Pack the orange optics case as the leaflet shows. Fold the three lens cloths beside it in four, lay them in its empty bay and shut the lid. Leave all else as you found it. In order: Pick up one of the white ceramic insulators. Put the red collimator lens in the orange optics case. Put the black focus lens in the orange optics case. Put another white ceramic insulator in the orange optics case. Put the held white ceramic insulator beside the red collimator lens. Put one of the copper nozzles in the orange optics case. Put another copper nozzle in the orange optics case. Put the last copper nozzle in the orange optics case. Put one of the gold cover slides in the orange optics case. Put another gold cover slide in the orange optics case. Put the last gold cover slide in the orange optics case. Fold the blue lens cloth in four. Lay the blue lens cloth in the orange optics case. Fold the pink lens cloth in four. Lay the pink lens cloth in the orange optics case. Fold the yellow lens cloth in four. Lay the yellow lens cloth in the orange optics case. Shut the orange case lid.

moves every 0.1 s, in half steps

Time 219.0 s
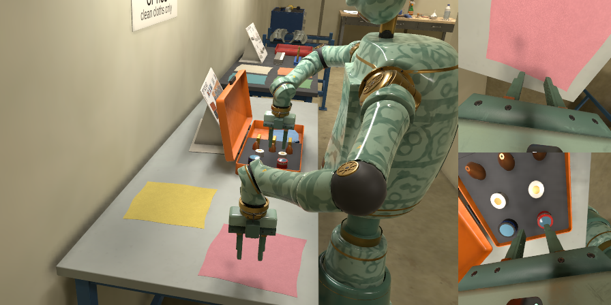C523 R548654621500600500597500478038e590579673 L515664468500600500600500493040e552584413

R479500403500502500500
R479500403
R479500401
R479502401
R479504403498502501500
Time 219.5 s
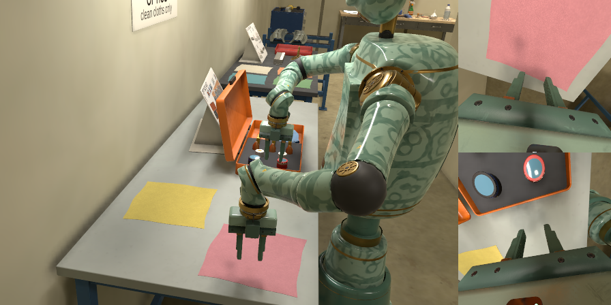C523 R542655591500600500597500476038e566588658 L515664468500600500600500493040e552584413

R482504404
R485506406
R485508407
R483508408500502500500
R485506406e451508413
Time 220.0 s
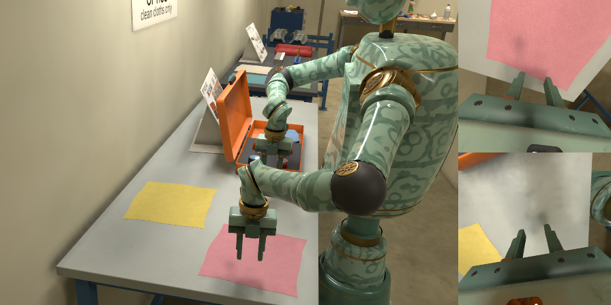C523 R537657566501600500597499474038e549594636 L515664468500600500600500493040e552584413

R485508406e455498412
R483508408
R483508408498502501500 L501500502501500502497
R485508407e478496410 L501504502501502502497
R485508407e481494409 L503508501500506500500
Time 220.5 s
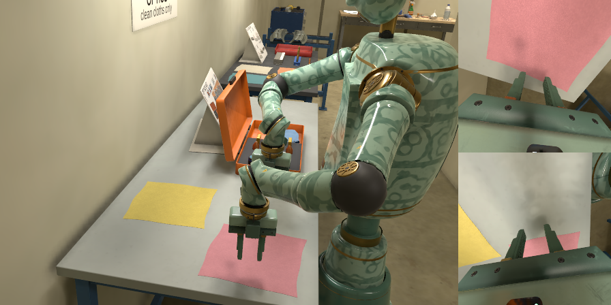C523 R533659542501600500596499473038e540594611 L515664468500600500600500493037e552584413

R484512410499502503500 L503514501500510500500
R484520416 L503518501500512500500
R489524434 L503518503500512500500
R491528452498500501500 L505518502500514500500
R491534465 L503518503501514502500
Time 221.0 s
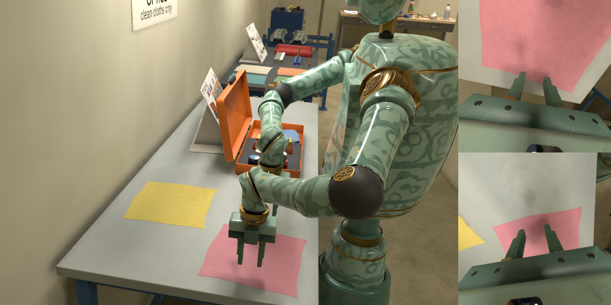C523 R529665520501600500596499472038e540596589 L516669469500600500598500481037e552587414

R493538470 L503518503501512502500
R495532476 L503514501500510500500
R496522482 L503510501500508500500
R497512492
hold
